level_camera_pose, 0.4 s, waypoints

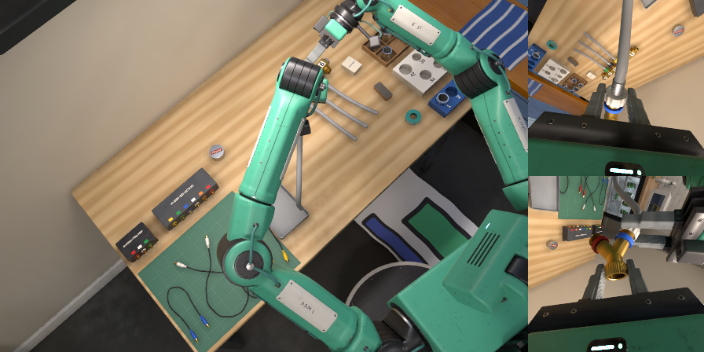R -2 969 653, -68 47 -55, -5 -79 -62, 33. L -12 988 579, 0 93 36, -99 -5 14, 33. Camera 2332, -10 93 36, 99 11 0
R500742413432547445495421438033 L497747395500593536401495514033

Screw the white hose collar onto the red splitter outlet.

R500742413432547444495421439000 L497748395569568525428568512026
